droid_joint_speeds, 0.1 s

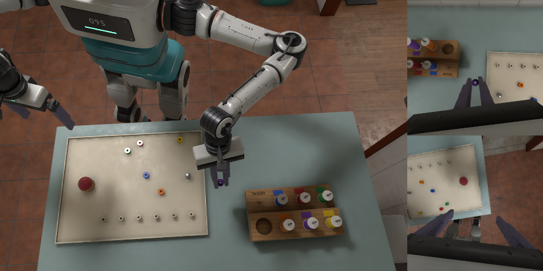R joints 110 22 -85 91 -71 102 -108, 435 -68 243, 0 0 -100, 0 -100 0, 128. L joints 109 81 -103 112 78 -84 -120, 460 447 124, 30 16 -94, 48 -88 0, 20. Torso joints 392. Base. Camera 691 455 1030, -37 -10 -92, -25 97 0

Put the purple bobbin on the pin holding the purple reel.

[0.00, 0.00, 0.00, -0.01, 0.00, 0.00, -0.01, 0.00, -0.04, 0.02, 0.13, -0.73, 0.04, -0.07, -0.48, 0.88, 0.000, 0.000, 0.000, 0.00]
